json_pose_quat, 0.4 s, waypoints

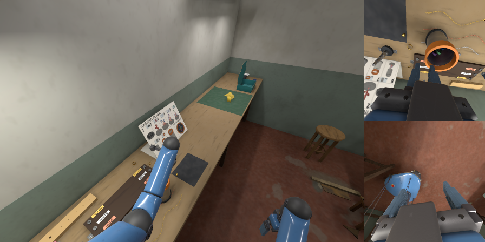R 368 -403 121, 0 0 -100, 0 -100 0, 94. L 630 105 205, 14 22 -97, -85 53 0, 24. Base. Camera 117 1 911, 80 1 -60, 2 -100 0
{"right": {"position": [0.368, -0.403, 0.121], "rotation": [0.000, 1.000, 0.000, 0.000], "gripper": 0.094}, "left": {"position": [0.630, 0.105, 0.205], "rotation": [0.114, -0.481, 0.867, 0.064], "gripper": 0.024}, "base": [0.000, 0.000, 0.000]}

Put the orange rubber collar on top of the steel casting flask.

{"right": {"position": [0.368, -0.402, 0.121]}, "left": {"position": [0.661, 0.125, 0.256], "rotation": [0.114, -0.481, 0.867, 0.063], "gripper": 0.092}}
